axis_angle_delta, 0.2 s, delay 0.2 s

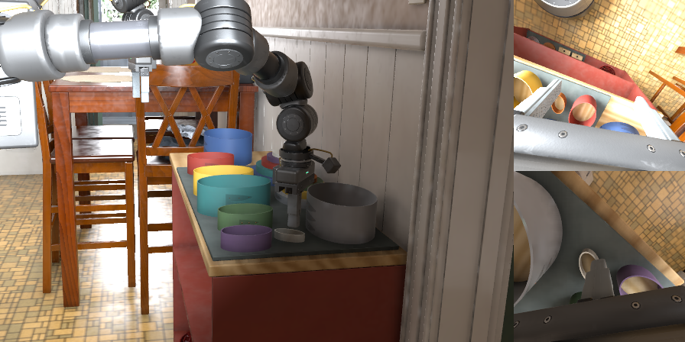R 618 -295 59, 0 0 -100, -72 -69 0, 0. L 439 370 249, 0 0 -100, 0 100 0, 110. Base. Camera 86 -1366 451, 37 90 -23, 92 -38 2

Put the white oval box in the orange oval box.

right position: 0.4 2.5 -2.2; rotation: 0.06 0.27 0.96 1.2
left position: 0.0 0.0 0.0
